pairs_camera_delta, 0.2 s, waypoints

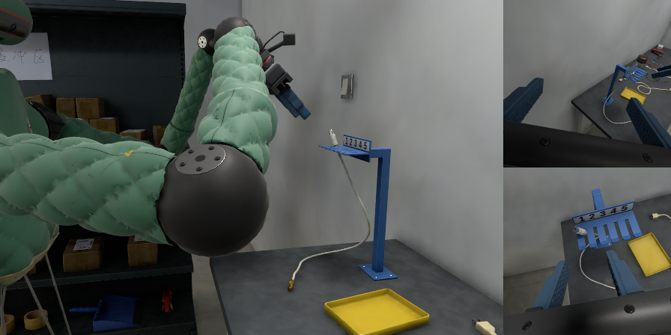R 106 -123 875, 67 68 28, 20 19 -96, 50. L 24 -341 1243, 79 40 -47, -59 27 -76, 110. Camera 1223, 0 -98 -19

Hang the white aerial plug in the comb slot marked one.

done
